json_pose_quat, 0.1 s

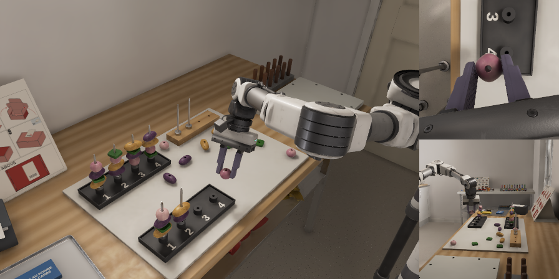R 626 165 949, -2 42 -91, 100 3 0, 30. Base. Camera 304 924 1643, 36 -73 -58, -88 -47 5
{"arm": {"position": [0.626, 0.165, 0.949], "rotation": [0.156, -0.680, -0.701, -0.149], "gripper": 0.030}, "base": [0.000, 0.000, 0.000]}

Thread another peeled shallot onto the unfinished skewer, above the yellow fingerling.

{"arm": {"position": [0.644, 0.209, 0.970], "rotation": [0.151, -0.706, -0.674, -0.157], "gripper": 0.028}}
